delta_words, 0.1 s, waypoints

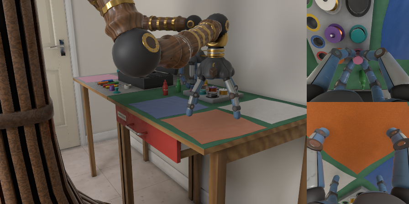R 211 275 936, 0 100 0, -49 0 87, 195, tips 0 -110 179, 109 0 179, 0 109 179, -109 0 179. L 185 262 1274, 0 100 -1, -27 -1 -96, 24, tips 0 21 179, 21 0 179, 0 -23 179, -23 0 179. Base. Camera 1134, -1 26 97, 100 3 0

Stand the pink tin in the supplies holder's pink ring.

R right 0 tipaway 0 L down 6 tipleft 1 close 14t500490495i485500492m499516492r515500492
